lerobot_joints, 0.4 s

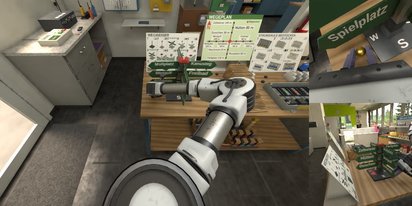R joints 49 99 -115 108 -141 61 100, 856 -49 879, 68 -22 -69, -31 -95 1, 29. Torso joints 673. Base. Camera 248 -1 1460, 65 -1 -76, -2 -100 0
{"j1.pos": 49.2, "j2.pos": 99.2, "j3.pos": -115.2, "j4.pos": 108.4, "j5.pos": -141.1, "j6.pos": 61.4, "j7.pos": 100.1, "grip.pos": 26, "t1.pos": 672.7, "forward.pos": 0.0, "left.pos": 0.0, "turn_left.pos": 0.0}

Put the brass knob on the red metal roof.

{"j1.pos": 61.8, "j2.pos": 109.0, "j3.pos": -105.1, "j4.pos": 122.8, "j5.pos": -128.6, "j6.pos": 58.8, "j7.pos": 89.5, "grip.pos": 0, "t1.pos": 675.9, "forward.pos": 0.1, "left.pos": -0.2, "turn_left.pos": 0.0}
